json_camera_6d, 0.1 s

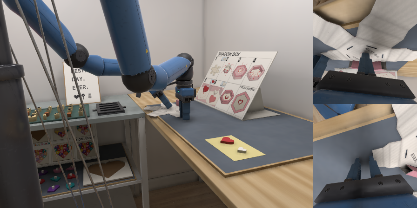R 119 50 990, 4 97 23, -22 -22 95, 27. L 61 7 1156, 61 79 12, 13 -24 96, 0. Base. Camera 307, -4 -97 -23
{"right": {"position": [0.119, 0.050, 0.990], "rotation": [-0.975, 0.090, -0.201, -0.216, -0.215, 0.952], "gripper": 0.027}, "left": {"position": [0.061, 0.007, 1.156], "rotation": [-0.784, 0.568, 0.249, 0.130, -0.241, 0.962], "gripper": 0.000}, "base": [0.000, 0.000, 0.000]}

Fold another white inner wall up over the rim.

{"right": {"position": [0.118, 0.036, 0.994], "rotation": [-0.975, 0.092, -0.203, -0.219, -0.222, 0.950], "gripper": 0.028}, "left": {"position": [0.062, 0.014, 1.158], "rotation": [-0.788, 0.564, 0.247, 0.130, -0.240, 0.962], "gripper": 0.000}, "base": [0.000, 0.000, 0.000]}
